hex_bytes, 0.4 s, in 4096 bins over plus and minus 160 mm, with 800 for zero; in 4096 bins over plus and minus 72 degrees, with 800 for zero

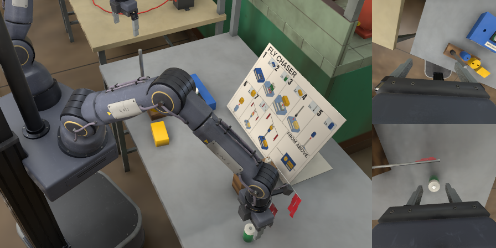R 195 1034 562, 0 100 -1, 40 -1 -92, 58. L -226 866 1319, 0 100 0, 69 0 -72, 110. Base. Camera 1109, 1 73 68, 100 -1 0

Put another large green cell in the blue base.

8018008D7800800800781800800800800800800000800800800
